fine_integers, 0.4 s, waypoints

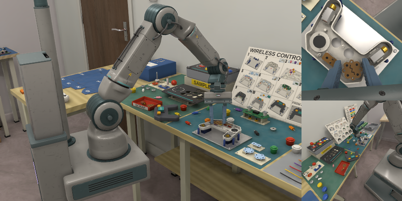R 527 -40 51, -18 -30 -94, -85 53 -1, 38. Base. Camera -228 -1049 649, 38 85 -37, 90 -43 -5
52720,-3952,5053,13713,-24699,2545,3833,0,0,0

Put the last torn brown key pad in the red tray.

52850,-4030,5640,13723,-24697,2532,3638,3,0,2
